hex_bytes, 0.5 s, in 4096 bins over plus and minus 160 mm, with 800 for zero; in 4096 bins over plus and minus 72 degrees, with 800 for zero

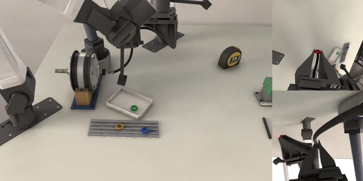R -11 366 658, 13 37 92, -99 13 9, 6. L 117 381 673, 2 95 -32, -26 -30 -92, 19. Camera 491, 0 65 76, 100 0 0

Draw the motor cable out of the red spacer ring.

7329E17A26EF6FE66EF4F82D7A07F283B821807E20
